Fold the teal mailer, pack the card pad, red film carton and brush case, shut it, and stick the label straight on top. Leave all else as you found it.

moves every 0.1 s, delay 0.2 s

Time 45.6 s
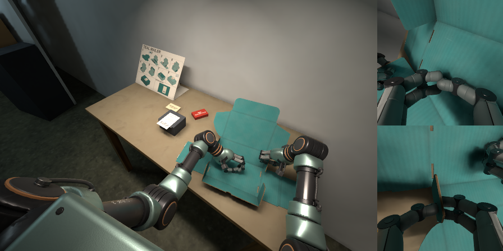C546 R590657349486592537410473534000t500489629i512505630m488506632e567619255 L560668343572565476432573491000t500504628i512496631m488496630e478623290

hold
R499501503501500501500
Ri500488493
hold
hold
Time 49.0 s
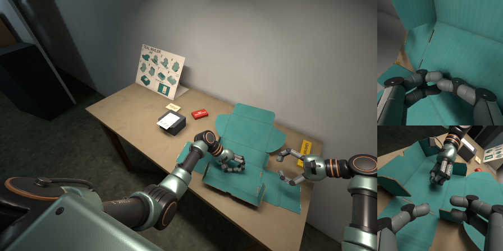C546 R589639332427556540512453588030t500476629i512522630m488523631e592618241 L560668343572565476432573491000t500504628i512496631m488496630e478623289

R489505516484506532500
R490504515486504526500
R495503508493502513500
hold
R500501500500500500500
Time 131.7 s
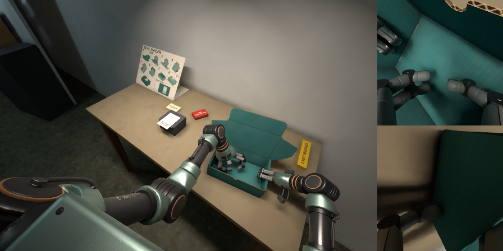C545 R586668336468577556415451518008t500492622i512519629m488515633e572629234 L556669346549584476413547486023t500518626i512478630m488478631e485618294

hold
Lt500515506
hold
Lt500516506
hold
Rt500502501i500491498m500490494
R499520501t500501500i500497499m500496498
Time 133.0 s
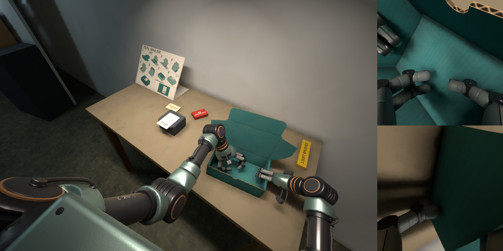C545 R584667336470575559413453516014t500489622i512523629m488518633e568630231 L555669346549584476413547486025t500520626i512478630m488478631e484618293

R497480500479504497500t500488506i500500501 L498505500498502494500
R499481500476504496500t500493503i500497501 L498495500498502494500
R499480498475504495500t500498501i500496501m500500499 L496484500499501494500t500510504
R500482495476503494500t500501500 L494470501500501496500t500505502
R502481493478502494500i500498500 L490460502501500499500t500495499
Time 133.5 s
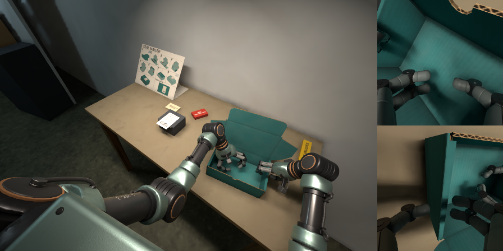C546 R583658333477591534413465534031t500475629i512525630m488523631e564626241 L555667344551582473414549486035t500530631i512478630m488478631e483618291

R507477491486501496500 L484456506504500506500t500491498
R511475491496501498500 L477458510506501512500t500491498
R510484494 L470464515507501514500
R504494498 L467473516507500514500
L477487511504500509500
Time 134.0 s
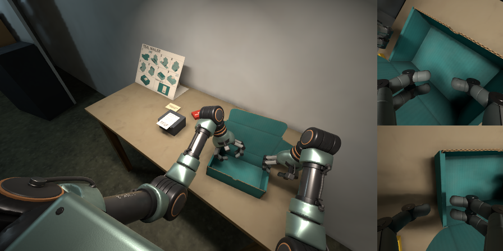C546 R587647328485598511412481544029t500477629i512522631m488522631e565618254 L546647348543588478410541489029t500525630i512478630m488478631e484617292

L490495504
hold
hold
hold
hold
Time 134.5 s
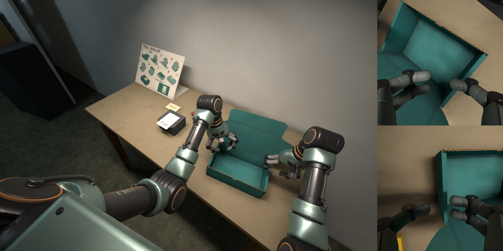C546 R587646329484598511412481544029t500477629i512522631m488522631e566618254 L538641352533593482406532491028t500523630i512478630m488478631e484615296

R499499498
R499499497 L500501500
R499498496 L500502500
hold
R499499498
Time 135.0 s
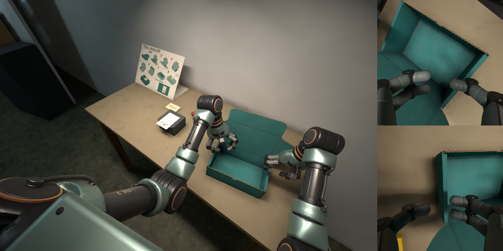C546 R587646328484598511412481544029t500477629i512522631m488522631e566618254 L539642352533593482406532491028t500523630i512478630m488478631e484615296

hold
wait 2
Lt500506506i500494506m500494506
Lt500519514i500478515m500478515
Lt500540517i500460517m500460517
Lt500542511i500455510m500456510
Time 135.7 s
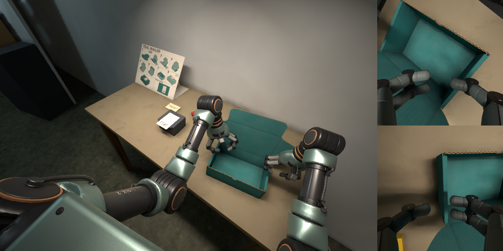C546 R587646328484598511412481544029t500477629i512522631m488522631e565619254 L539642352533593482406532491033t500526633i512475634m488475634e484615296

Lm500469502
Lt500517498m500485498
Lt500508498i500495499m500495499
hold
hold
Rt500494506i500506506m500506506
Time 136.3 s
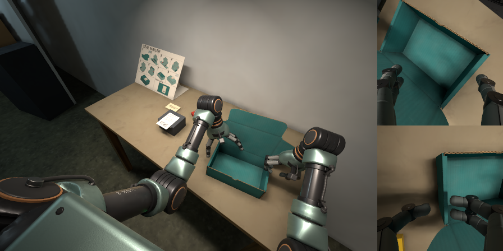C546 R587646328484598511412481544029t500477629i512522631m488522631e565619254 L539642352533593482406532491126t500573646i512427647m488427647e484615296

Rt500479516i500521515m500521515
Rt500465518i500540517m500540517
Rt500459511i500544510m500544510
hold
Rt500481498i500515498m500515498
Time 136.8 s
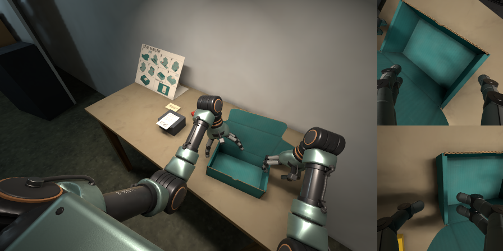C546 R587646328484598511412481544067t500458644i512542645m488542645e565619254 L539642352533593482406532491126t500575645i512426647m488426647e484615296

Rt500491498i500505499
hold
Rt500498499 L496499500500499500500t500495500i500504500m500504500
L477502503499493498500t500488500i500512500m500512500
L456506506498488497500t500488500
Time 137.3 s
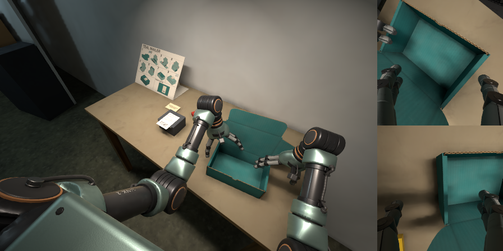C546 R587646328484598511412481544126t500426646i512574647m488573647e565619254 L539642352533593482406532491126t500575645i512426647m488426647e484615296

L444508508498486499500t500490499i500510499m500510499
L444507510497487500500t500493500i500510500m500510500
L446507511496489502500t500494500i500511500m500511500
L446506512495489503500t500494500i500511500m500511500
L447503512495489504500t500494500i500504500m500504500
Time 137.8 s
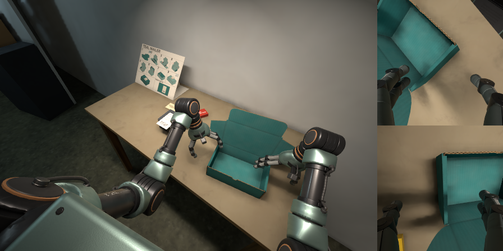C546 R587646328484598511412481544126t500425646i512574647m488573647e566619254 L518645356538591486410533472102t500561645i512441647m488441647e465622297

L447502512495489504500t500493500i500504500m500504500
L447500512496488505500t500502500
L447499512496488505500t500495501i500509500m500509500
L446497512496487504500t500497500i500501500m500501500
L447495512496486504500t500495500i500502500m500502500
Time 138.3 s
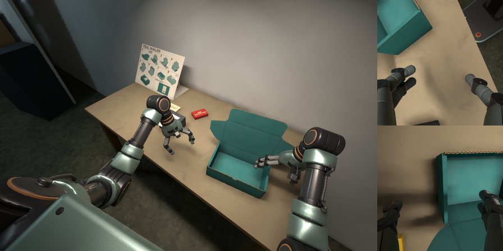C546 R587646328484598511412481544126t500425646i512574647m488573647e566619254 L489647362535593486416524452085t500553646i512451647m488451647e438620302

L447494512496485505500i500497500m500497500
L447493512496483504500
L446493511496481504500
L448494510497480504500
L447496511497478504500
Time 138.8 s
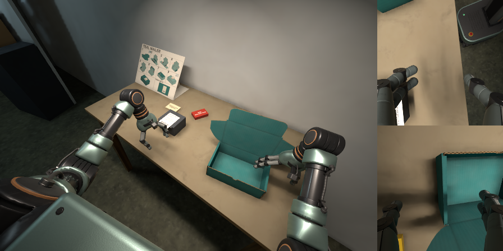C546 R587646328484598511412481544126t500425646i512574647m488573647e566619254 L461645369531594488431513429079t500549646i512453647m488453647e414609304

L446498511497476504500
L447502510498474503500
L447507509498473503500
L448512508498473503500
L449516507498473503500
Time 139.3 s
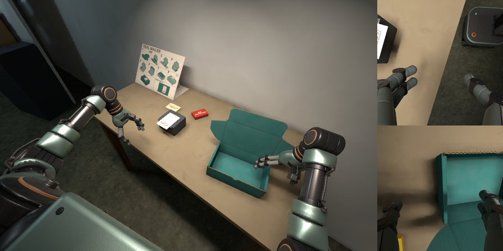C546 R587646328484598511412481544126t500425646i512574647m488573647e566619254 L432645376529596495466505406080t500549646i512452647m488452647e395594302

L449518504499475504500
L449519502499476504500
L449519499499477504500
L454517496499480503500
L469510496499487502500
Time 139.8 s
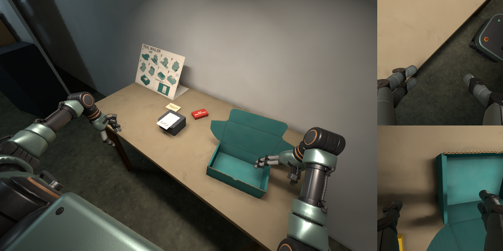C546 R587646328484598511412481544126t500425646i512574647m488573647e566619254 L404654380524597504513501401080t500549646i512452647m488452647e388586298

hold
hold
hold
hold
hold
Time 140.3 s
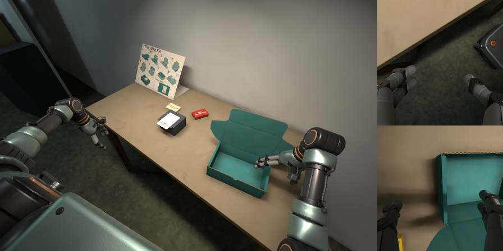C546 R587646328484598511412481544126t500425646i512574647m488573647e566619254 L391659379521598507532500405080t500549646i512452647m488452647e387585297

L500498498
L501497498
L501497498
hold
hold
R501497498 L500496498
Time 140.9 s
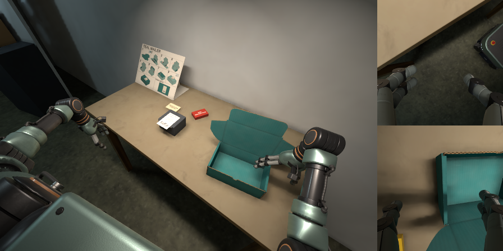C546 R587646328484598511412481544126t500425646i512574647m488573647e566619254 L392659379520598507532500405080t500549646i512452647m488452647e387585297

R501490498e500490501 L500490498e501492500
R501482499e499481501 L501481498e501484500
R500476499e499476502 L501474498e501478500
R500474498e499476502 L501473498e500477500
R500475498e500477502 L500475498e500478500
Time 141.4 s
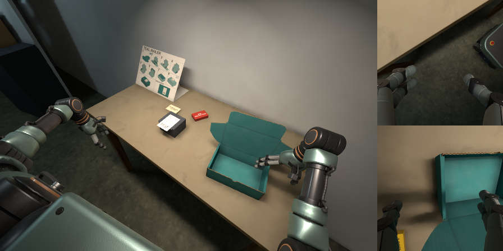C546 R587646328485598511412481544126t500425646i512574647m488573647e566620254 L392658379520598507532500405080t500549646i512452647m488452647e386586297

R501482499e500479501 L500481498e502483501
R501489499e499485500 L500488499e503490501
hold
L501499498
hold
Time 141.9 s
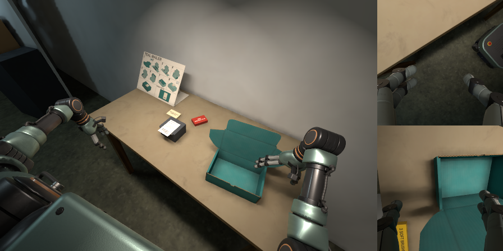C546 R587646328484598511412481544126t500425646i512574647m488573647e566619254 L391659379520598507532500405080t500549646i512452647m488452647e387585297

hold
hold
B499503497
B497509489
B495518478
B492526467
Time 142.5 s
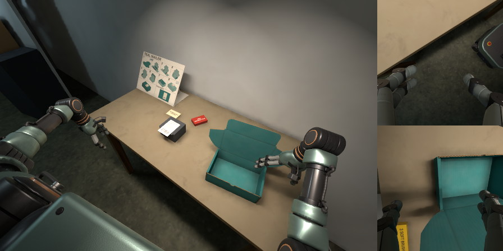C546 R587646328484598511412481544126t500425646i512574647m488573647e566619254 L391658379520598507532500405080t500549646i512452647m488452647e386585297

B490534459
B488542449
R498499499 B487549441
B486553435
B485560428
